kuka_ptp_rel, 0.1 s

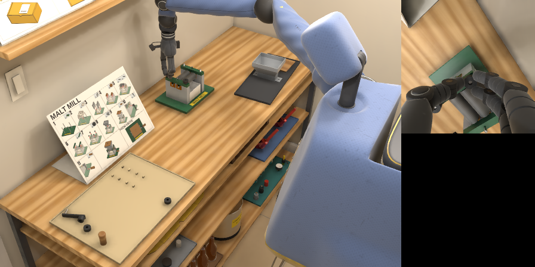R joints 100 40 -107 59 -84 12 152, 950 -491 149, 1 1 -100, 74 -68 0, 12, tips 0 -17 176, 15 18 178, -15 17 177. Torso joints 663. Base. Camera -147 1031 1297, 41 -67 -63, -85 -53 1

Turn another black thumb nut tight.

PTP_REL {A1 0.19, A2 -0.08, A3 -0.72, A4 0.06, A5 0.46, A6 0.49, A7 -1.69}
GRIP(0.0)
SET_thumb({thumb_x 0.0, thumb_y -5.0, thumb_z 2.0})
SET_index({index_x 0.0, index_y 6.0, index_z 2.0})
SET_middle({middle_x 0.0, middle_y 3.0, middle_z 1.0})
